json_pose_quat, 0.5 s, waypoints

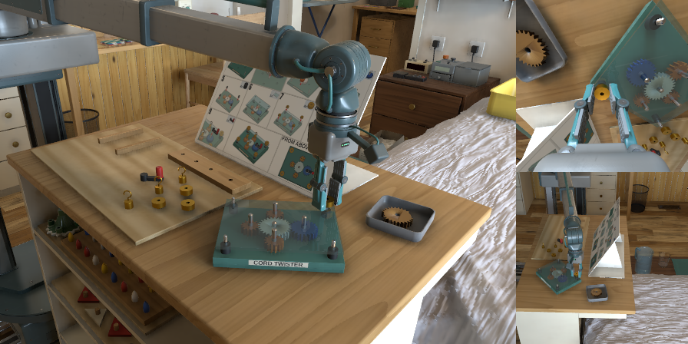R 986 173 58, -1 0 -100, -20 -98 0, 24. Base. Camera 1342 -390 430, -61 66 -44, 73 69 2
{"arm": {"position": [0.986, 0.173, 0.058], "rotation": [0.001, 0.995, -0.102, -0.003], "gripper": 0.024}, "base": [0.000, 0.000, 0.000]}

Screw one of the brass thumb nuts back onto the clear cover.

{"arm": {"rotation": [0.002, 0.736, -0.677, 0.000], "gripper": 0.018}}
